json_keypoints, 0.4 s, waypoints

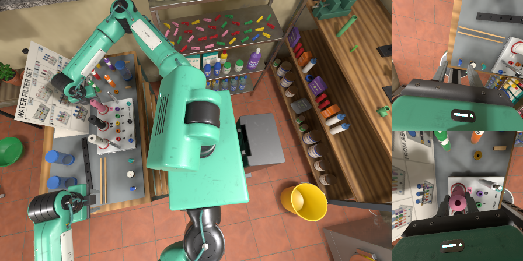R 565 -364 1037, 4 -17 -98, -97 -24 1, 37. L 465 118 1130, 0 0 -100, 11 -99 0, 50. Base. Camera 73 113 1836, -2 -31 -95, -99 10 -1
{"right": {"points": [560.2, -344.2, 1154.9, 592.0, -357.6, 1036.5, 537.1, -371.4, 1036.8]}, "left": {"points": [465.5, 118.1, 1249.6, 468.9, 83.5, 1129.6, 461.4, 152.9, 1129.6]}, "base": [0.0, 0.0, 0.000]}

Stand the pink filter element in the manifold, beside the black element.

{"right": {"points": [559.7, -344.9, 1154.7, 598.0, -356.6, 1036.4, 530.5, -373.6, 1036.7]}, "left": {"points": [465.4, 118.0, 1249.8, 468.8, 83.3, 1129.8, 461.3, 152.6, 1129.8]}}
